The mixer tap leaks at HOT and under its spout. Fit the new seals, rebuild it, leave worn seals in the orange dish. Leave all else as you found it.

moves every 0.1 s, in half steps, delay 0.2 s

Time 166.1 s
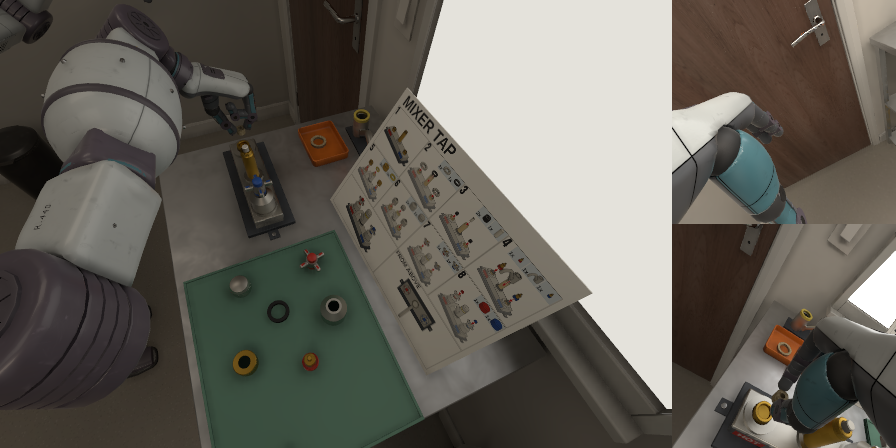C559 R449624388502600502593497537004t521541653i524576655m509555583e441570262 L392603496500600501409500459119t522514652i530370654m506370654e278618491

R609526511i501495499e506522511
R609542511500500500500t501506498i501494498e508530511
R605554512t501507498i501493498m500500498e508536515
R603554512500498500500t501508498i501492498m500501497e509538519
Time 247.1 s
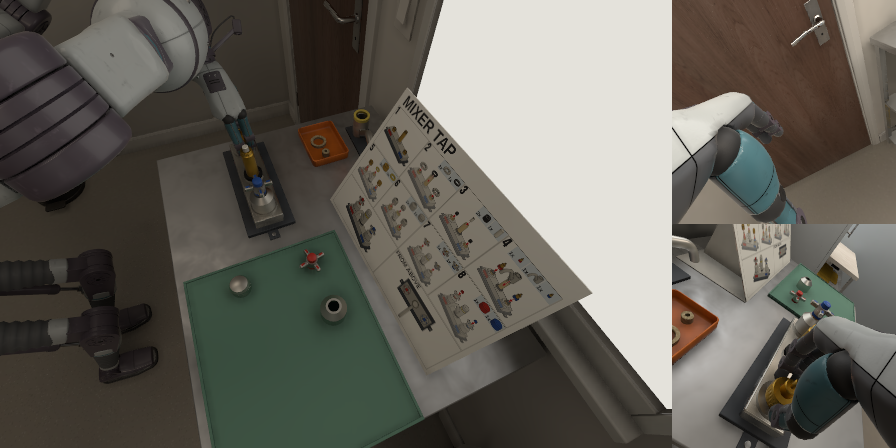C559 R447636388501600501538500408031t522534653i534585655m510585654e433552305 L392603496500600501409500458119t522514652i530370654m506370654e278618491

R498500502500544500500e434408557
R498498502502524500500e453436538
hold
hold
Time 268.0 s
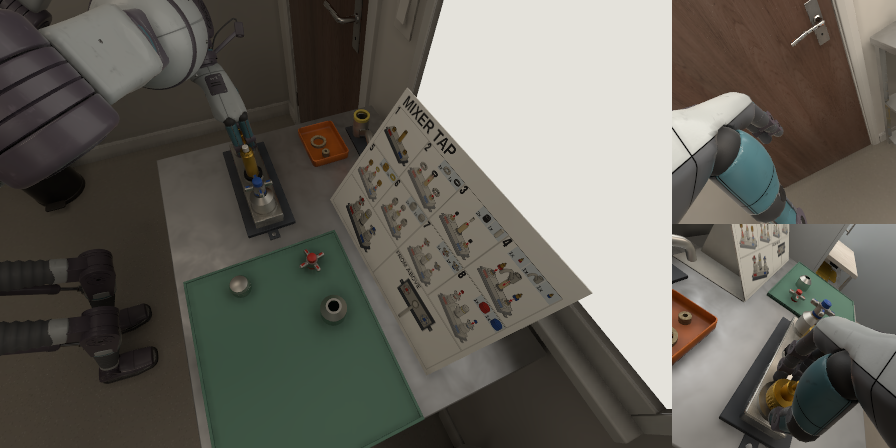C559 R447637388501600501536500407030t521531653i534582655m508582654e431548307 L392603496500600501409500458119t522514652i530370654m506370654e278618491

R496500503500536502500t503519496i498489497m501491497e471460533
R498498502500526502500t503520494i498488496m500490496e455434537
hold
R500498502500504500500m500490496
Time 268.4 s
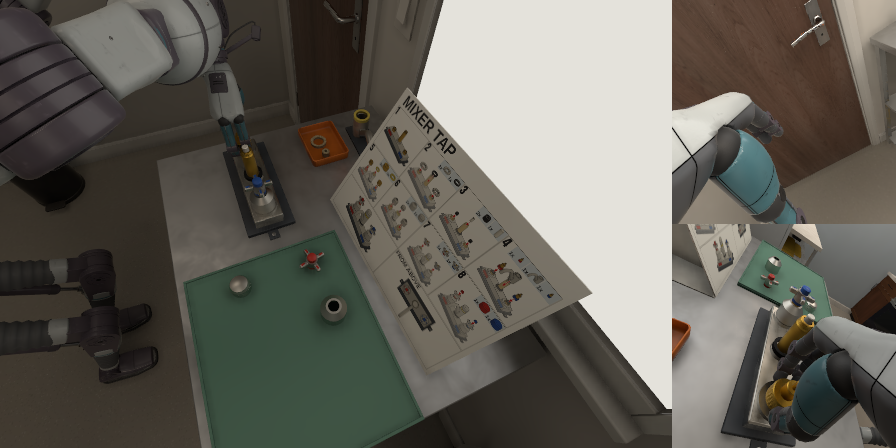C559 R447637388500600500514500401030t521531653i534582655m508582654e429547311 L392603496500600501409500458119t522514652i530370654m506370654e278618491

Rt502520495
hold
R500500500
hold
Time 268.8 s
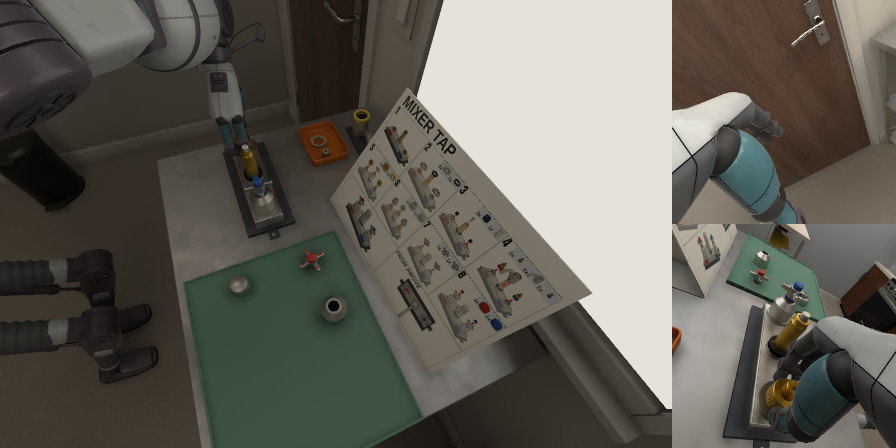C559 R447637388500600500508500400030t521531653i534582654m509582654e425541314 L392603496500600501409500458119t522514652i530370654m506370654e278618491

hold
hold
R500498502500498500500t501516497i498491498m500493498
R500498502500494500500t500505499i499497499m500497499
R500498502500484500500t500499500i500501500m500501500
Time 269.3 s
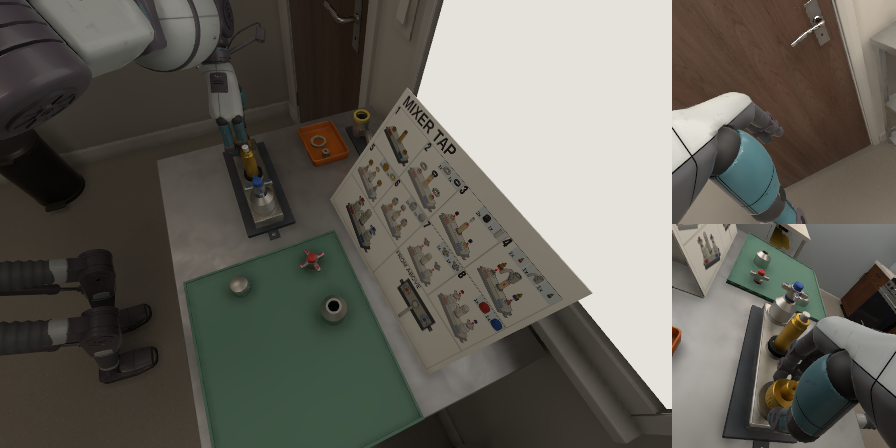C559 R447637388500600500508500400031t521531653i534582654m509582654e425541314 L392603496500600501409500458119t522514652i530370654m506370654e278618491

R500498502500468500500
R500500500500434500500t500499500e509494466
R498500500500402500500t500499500i500501500m500500499e523506438
R498500500500384500500t500497500i500502500m500502500e536522409
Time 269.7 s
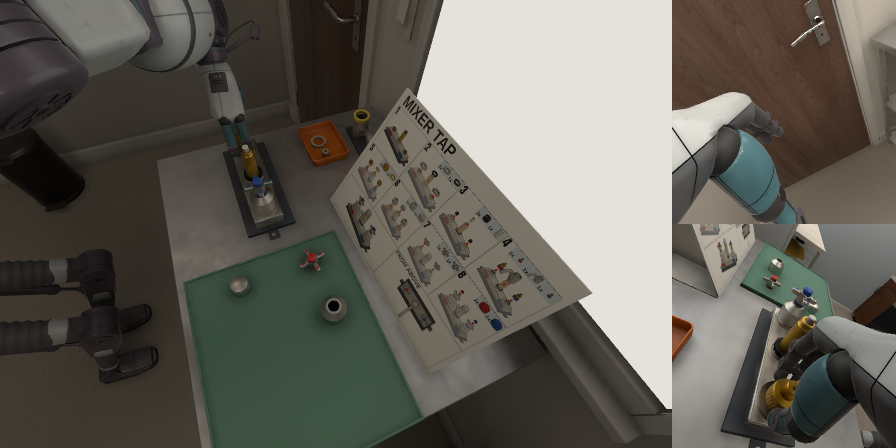C559 R447637388500600500532500405035t521529653i534584655m509584655e426540311 L392603496500600501409500459119t522514652i530370654m506370654e278618491

R500500500502382500500t500496500i500503500m500503500
R500500500502382500500t500498500m500503500e536530383
R498500498502380498500
R498500498502380500500t500501500i500501500e537564359
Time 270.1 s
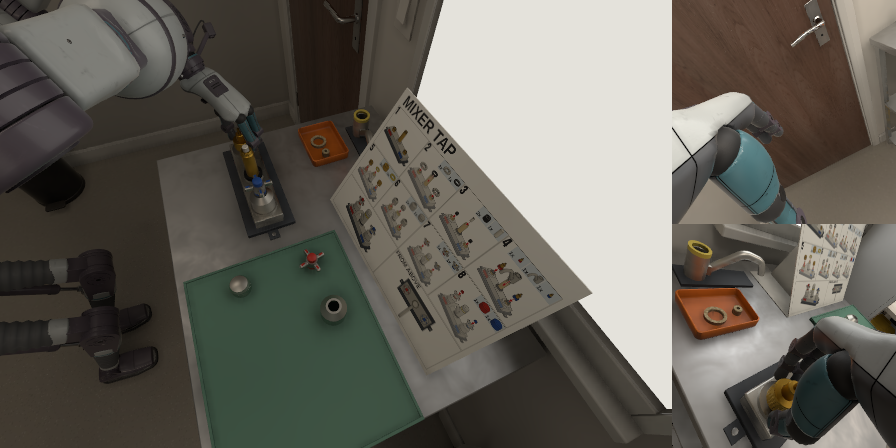C559 R447637388499600499586500449040t521526653i534587655m509587654e431543298 L392603496500600501409500459119t522514652i530370654m506370654e278618491

R500500498504382499500
R503502495504388501500
R501500496504394501500e504544382
R500500498502404502500
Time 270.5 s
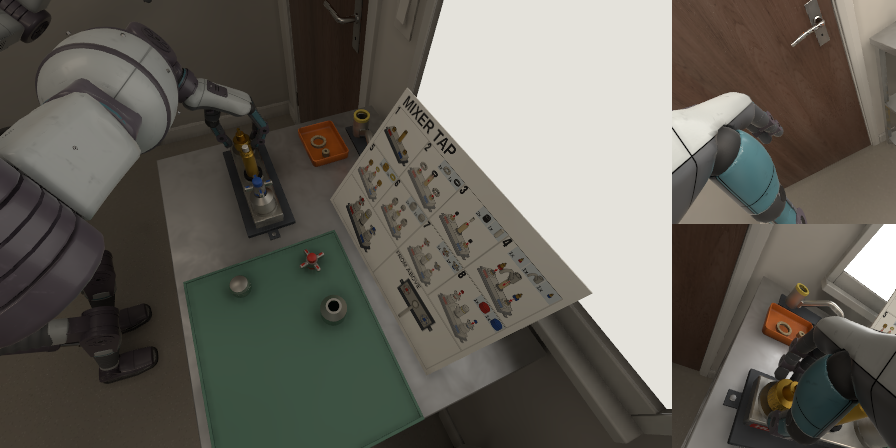C559 R447637388500600499596500529041t521527653i534588655m509589654e437553273 L392603496500600501409500459119t522514652i530370654m506370654e277618491

R500500500504416501500e497530430
R502500500504424501500
R504500499502428502500
R504500499502430502500i499500500
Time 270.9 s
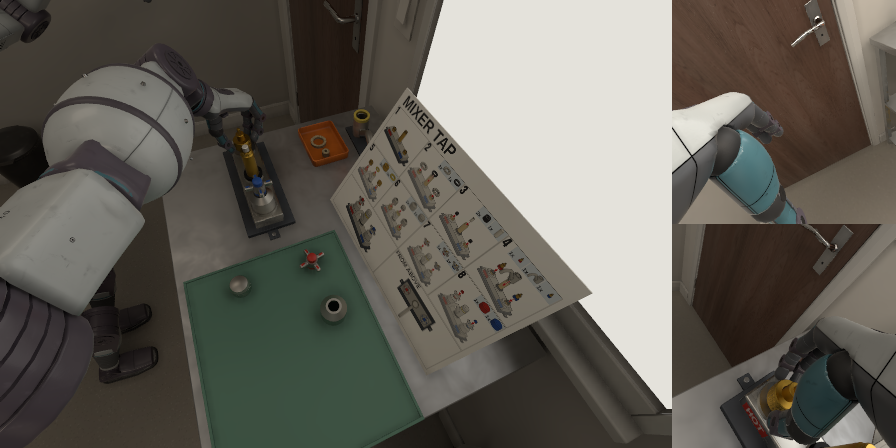C559 R447637388501600499558500581041t521527653i534588655m509589654e438560255 L392603496500600501409500458119t522514652i530370654m506370654e278618491

R502502500503432504500
R500502500501432504500e517580493
R502502500500430502500e522606509
R502504500500424502500
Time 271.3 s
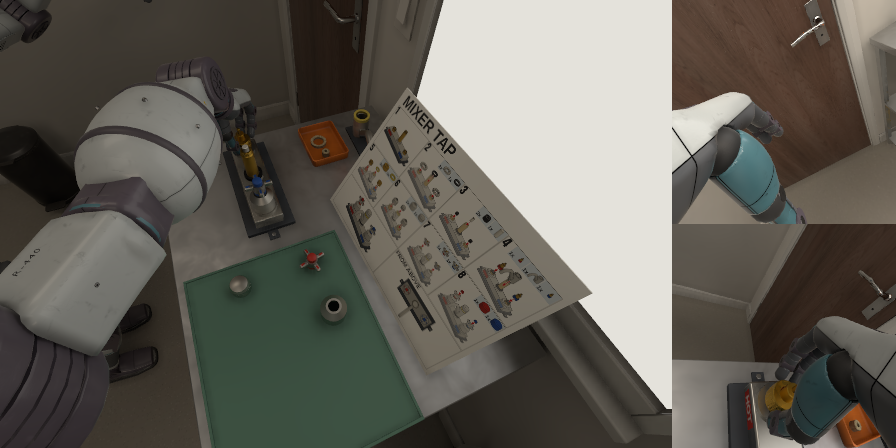C559 R447637388501600500513500599041t521527653i533589655m509589654e439567249 L392603496500600501409500459119t522514652i530370654m506370654e278618491

R502504500498420502500
R498502502498414502500
R498502502498406502500e517544582
R498502502499426504500
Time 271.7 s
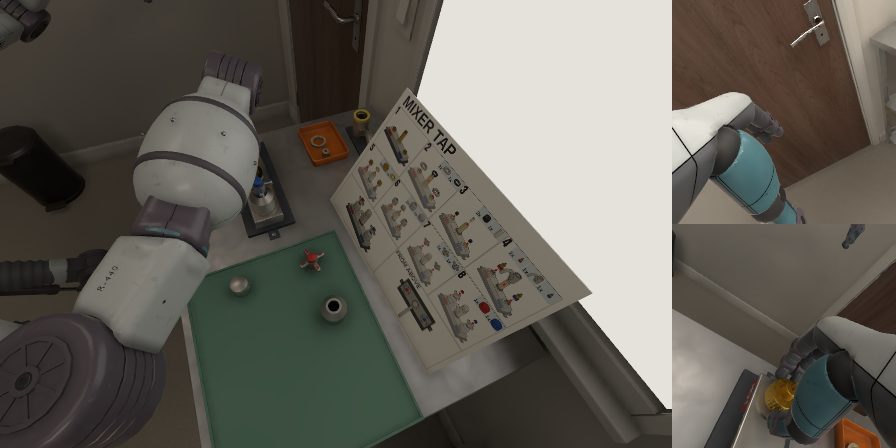C559 R447637388502600500460500592041t521527653i533589655m509589654e442585253 L392603496500600501409500458119t522514652i530370654m506370654e277617491

R498500502497462505500
hold
R498498498
hold
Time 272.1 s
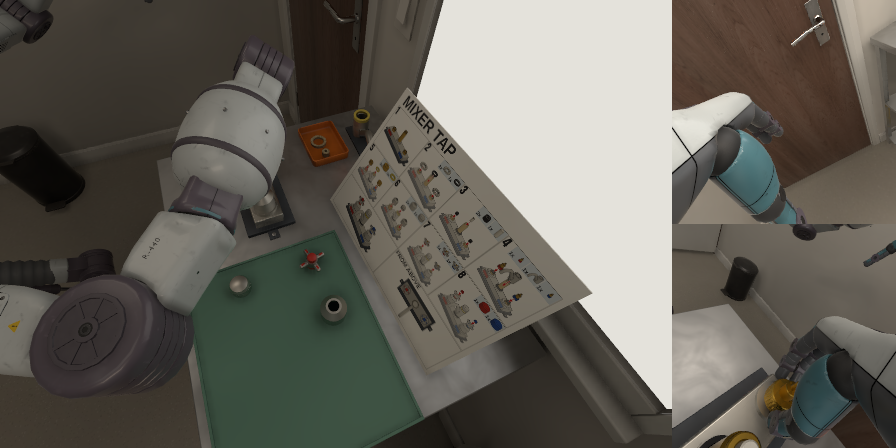C559 R447637388500600500426500567041t521527653i533589655m509589654e445591265 L392603496500600501409500459119t522514652i530370654m506370654e278618491

R500502500500500500500
Ri500499500
Rt500504500i500496500m500496500
R500498500500504500500t500505500i500494500m500495500
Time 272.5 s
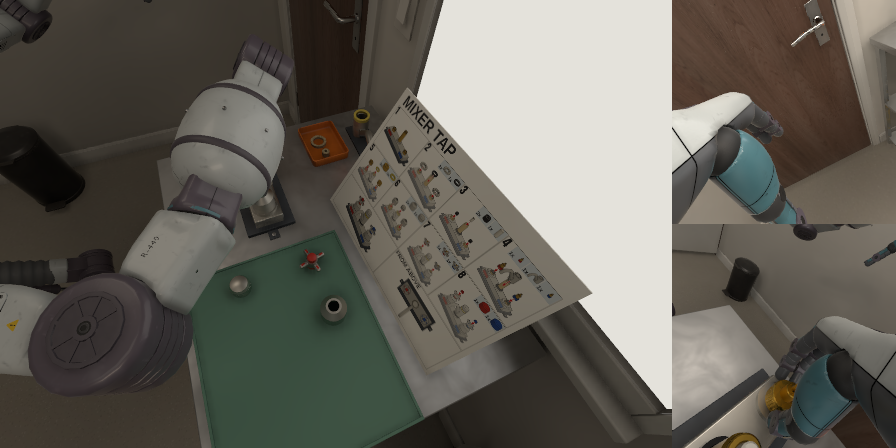C559 R447637388500600500426500568041t521527653i533588655m509589654e445591265 L392603496500600501409500458119t522514652i530370654m506370654e278618491

R500500500500512500500i500494500m500495500
R500500500500522500500t500499500i500494500m500495500
R500500500500544500500i500500499m500499500e493480459
R500500500500570500500t501509499i500496499m500498499
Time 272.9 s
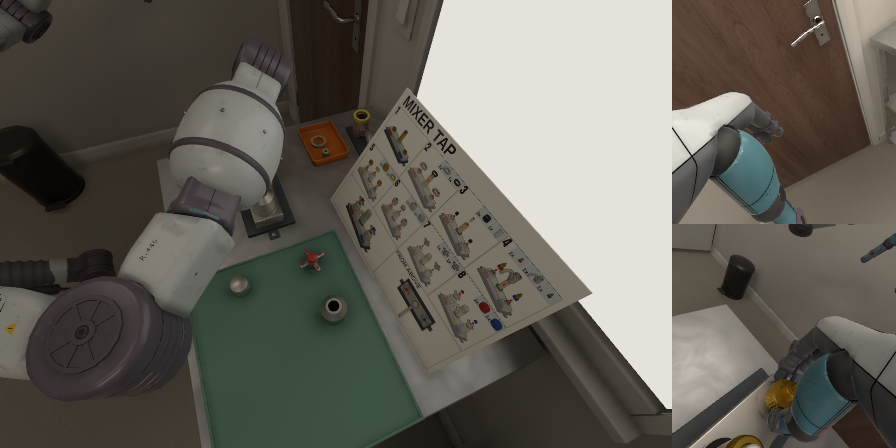C559 R447637388500600500430500571034t521529653i533583655m509584654e445591264 L392603496500600501409500459119t522514652i530370654m506370654e278618491

R500498498502584500500t502519496i499493498m500495498e486456433
R500500498502584500500t503524494i499489497m500492497
R498498498502578500500m500492497
R498498500502572500500i498488497m500490497e487444470
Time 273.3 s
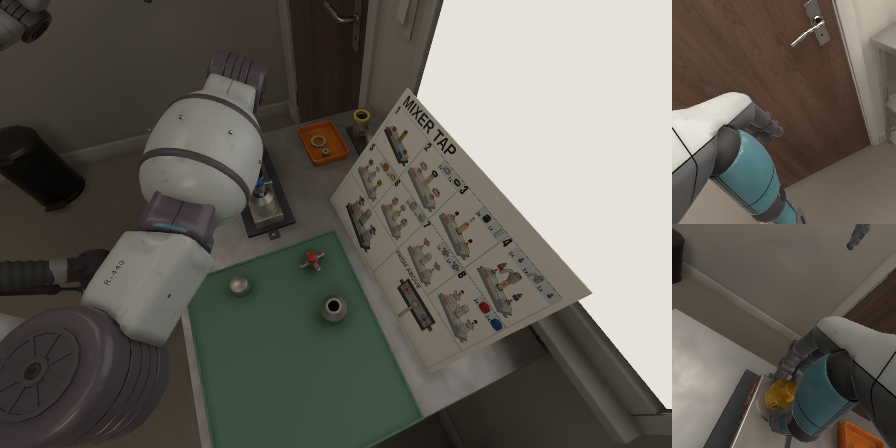C559 R447637388500600499478501597031t520531653i534583655m509583654e442583252 L392603496500600501409500459119t522514652i530370654m506370654e278618491

R498498500502572500500i498488497
R496498501502572500500e493472493 Le500496500
R496498501502572500500e503510504 Le502498500
R496498501502574500500
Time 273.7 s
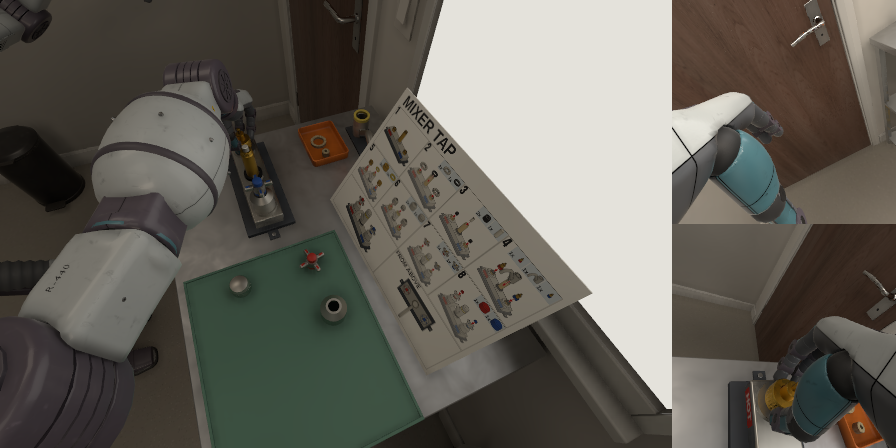C559 R447637388499600499522501598031t520531653i534582655m509582654e440575249 L392603496500600501409500459119t522514652i530370654m506370654e278618491

R496498501500580498500t506521495
R496498501498586498500
R496500503498596498500e510476577
R496500503498606500500e508468602
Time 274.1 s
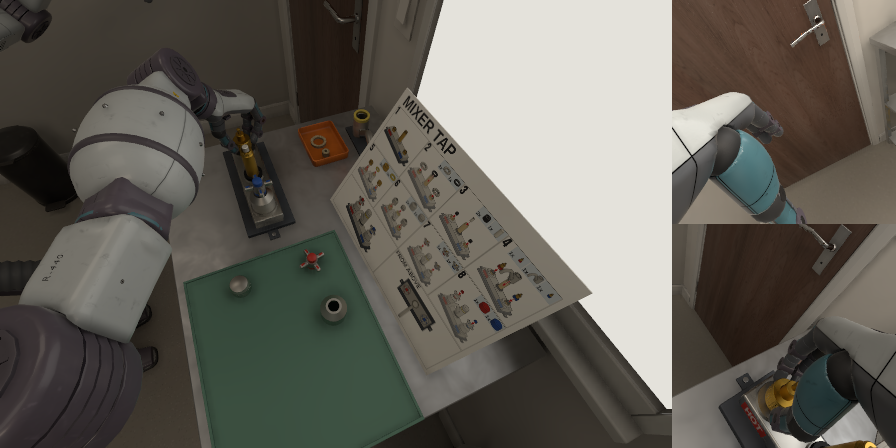C559 R447637388499600500574501567031t521531653i534583655m509582654e441574254 L392603496500600501409500458119t522514652i530370654m506370654e278618491

R496500503498612498500
R496500503498616498500e502478627
R497500505496618501500e489452633
R497500505496620501500e467408639
